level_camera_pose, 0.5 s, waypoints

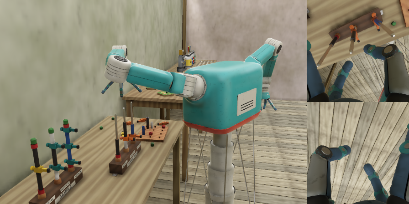R 785 632 1963, 0 100 0, 70 0 72, 35, tips 0 -24 123, 94 0 110, 0 24 123, -94 0 110. L -172 361 1415, 0 100 0, -7 0 100, 30, tips 0 22 123, 96 0 109, 0 -22 123, -96 0 108. Base. Camera 728, -1 28 96, 100 2 0
R696658741500600500570500572035t500500500i500500500m500500500r500500500 L457590604500600500493500600030t500500500i500500500m500500500r500500500 B500500500

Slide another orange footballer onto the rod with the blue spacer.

Ri503500498r497500498 L457590604500600500493500600031 B458494543
